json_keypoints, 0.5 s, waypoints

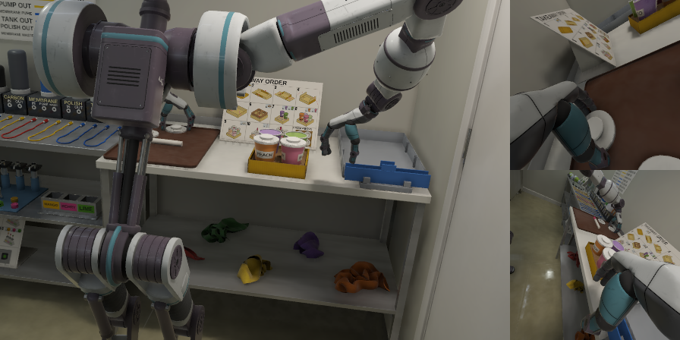R 445 -518 943, -1 0 -100, 58 81 0, 82, tips 21 7 153, 30 109 155, 6 109 155. L 976 179 823, 2 -1 -100, -34 94 -2, 91, tips 21 2 152, 30 -109 154, 6 -110 154. Base. Camera -1120 -403 1452, 93 10 -35, 13 -99 6
{"right": {"points": [446.3, -518.0, 1062.7, 415.8, -559.5, 942.9, 475.0, -476.2, 942.6], "thumb": [20.9, 6.5, 153.0], "index": [29.6, 109.3, 154.8], "middle": [5.6, 109.0, 154.6]}, "left": {"points": [973.5, 180.6, 942.8, 956.5, 231.4, 822.0, 994.5, 127.2, 823.8], "thumb": [21.0, 1.9, 152.5], "index": [29.9, -109.3, 154.4], "middle": [5.5, -109.6, 154.2]}, "base": [0.0, 0.0, 0.000]}

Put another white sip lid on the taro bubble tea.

{"right": {"points": [447.4, -517.6, 1062.1, 416.8, -559.2, 942.3, 476.1, -475.8, 941.9], "thumb": [21.0, 6.3, 153.0], "index": [29.6, 108.9, 154.8], "middle": [5.7, 108.6, 154.6]}, "left": {"points": [973.1, 182.5, 939.4, 958.7, 225.1, 818.8, 990.8, 137.4, 820.1], "thumb": [22.0, -10.1, 153.5], "index": [29.9, -102.8, 154.4], "middle": [5.5, -106.5, 154.1]}, "base": [0.1, 0.0, 0.000]}
